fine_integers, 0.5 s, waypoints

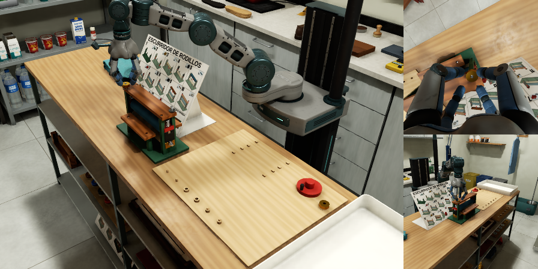R 654 -263 216, 3 -1 -100, -93 -36 -2, 43, tips 0 -31 158, 31 0 157, 0 31 157, -31 0 158. Base. Camera 1209 986 875, -48 -67 -56, -81 59 0
65380,-26305,21629,-25799,17793,-439,4339,0,-3147,15766,3064,0,15742,0,3092,15747,-3127,0,15752,0,0,0

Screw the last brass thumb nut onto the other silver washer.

59207,-7747,23262,-28465,12759,-1298,4566,0,-3231,15764,3177,0,15738,0,3247,15784,-3242,0,15748,-3,2,0
